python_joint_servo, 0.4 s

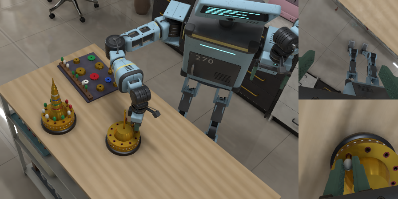R joints 105 42 -88 91 -95 87 -49, 539 -238 98, 0 0 -100, 99 15 0, 15. L joints 8 143 43 108 144 -89 45, 364 234 427, 0 0 -100, 0 -100 0, 110. Torso joints 452. Base. Camera 1525 57 1356, -67 -17 -72, -34 94 9
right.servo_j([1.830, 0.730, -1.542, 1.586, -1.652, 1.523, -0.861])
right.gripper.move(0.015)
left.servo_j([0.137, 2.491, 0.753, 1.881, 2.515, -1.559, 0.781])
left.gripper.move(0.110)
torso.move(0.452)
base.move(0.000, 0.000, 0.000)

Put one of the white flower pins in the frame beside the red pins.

right.servo_j([1.828, 0.732, -1.543, 1.588, -1.654, 1.522, -0.861])
right.gripper.move(0.026)
